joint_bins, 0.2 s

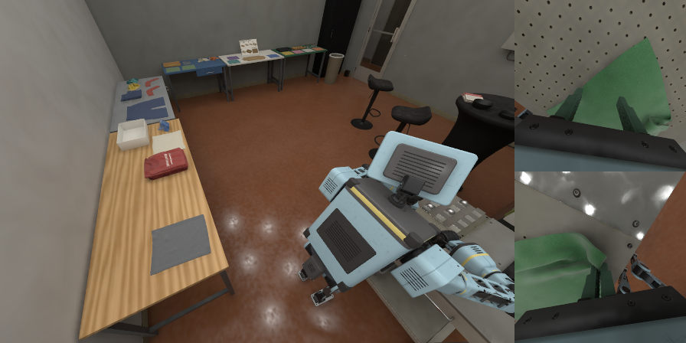R joints 103 46 -103 114 -104 75 -58, 423 -201 34, -1 0 -100, -78 -62 1, 5. L joints 94 14 -84 75 72 -87 99, 545 52 47, 1 0 -100, 62 -78 1, 62. Torso joints 443. Base. Camera -663 -175 1187, 28 63 -72, 91 -41 0

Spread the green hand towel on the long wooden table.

128 128 128 128 128 128 128 0 128 138 123 157 129 127 147 145 128 128 128 128
